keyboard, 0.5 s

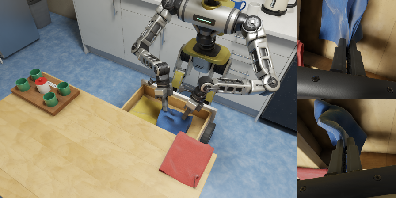R 97 885 778, 13 90 -42, 49 31 81, 4. L 188 883 722, -36 92 -14, 49 31 82, 4. Base. Camera 1691, 1 72 69, 100 -1 0

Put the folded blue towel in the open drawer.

R> d21 f47 w34 i5 l2 x4 L> d21 f48 w34 i4 l3 x4
